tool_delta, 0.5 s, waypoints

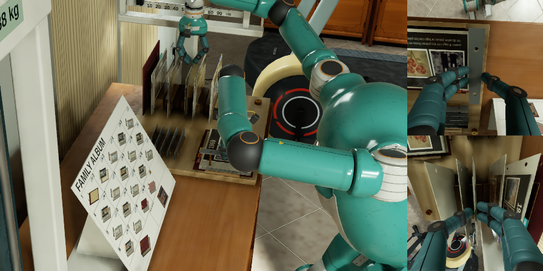R 8 908 1917, 1 100 0, -99 1 17, 7, tips 0 -13 145, 12 11 146, -12 11 146. L 113 1019 1556, 0 100 1, -18 1 -98, 20, tips 0 19 145, 12 -18 146, -12 -18 147. Base. Camera 1104, 3 53 85, 100 -5 0

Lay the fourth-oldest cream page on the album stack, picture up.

R500500511500500500501t500500500i500500500m500500500 L501500505500499501485t500495499i500504499m500504499
